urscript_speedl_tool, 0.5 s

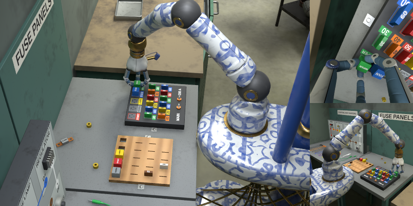R -62 1166 1398, -2 100 -1, -9 -1 -100, 19, tips 0 -13 141, 19 6 144, -18 7 144. Base. Camera 1212, 1 68 74, 100 -1 0

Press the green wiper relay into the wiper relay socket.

speedl(in_tool([0.001, -0.001, -0.007, 0.00, 0.00, 0.00]), a=5)
rq_move(209)
set_thumb([0.000, -0.042, 0.021])
set_index([0.071, 0.032, 0.046])
set_middle([-0.071, 0.033, 0.045])
set_base([0.000, 0.000, 0.000])
